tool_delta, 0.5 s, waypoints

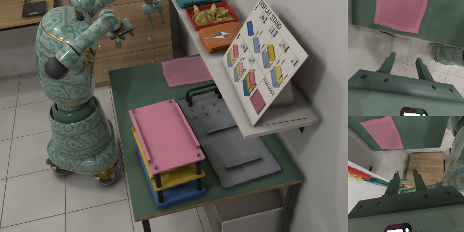R -275 875 1530, 19 73 65, -93 35 -11, 36. L -163 1034 1926, 21 96 -20, -96 17 -21, 55. Base. Camera 1237, -5 67 74, 100 7 0

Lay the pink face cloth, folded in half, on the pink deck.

R578484520502491518500 L500500500 B500500500
